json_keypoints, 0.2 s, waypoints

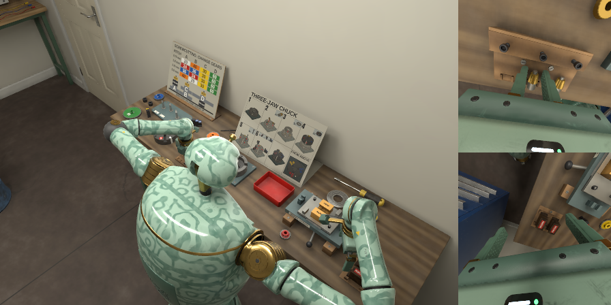R 322 -376 216, 0 0 -100, 80 59 0, 110. L 360 445 21, 0 -1 -100, 1 -100 1, 26. Base. Camera -302 -519 1212, 49 51 -71, 70 -72 -3
{"right": {"points": [321.4, -375.7, 335.5, 269.3, -414.3, 215.4, 373.9, -337.0, 215.6]}, "left": {"points": [360.2, 445.9, 141.3, 360.4, 422.1, 21.5, 359.9, 468.4, 21.2]}, "base": [0.0, 0.0, 0.000]}

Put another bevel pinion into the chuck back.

{"right": {"points": [321.2, -375.9, 335.4, 269.4, -415.3, 215.5, 372.9, -336.6, 215.3]}, "left": {"points": [367.1, 438.7, 181.3, 365.6, 423.2, 61.4, 368.6, 452.9, 61.3]}}
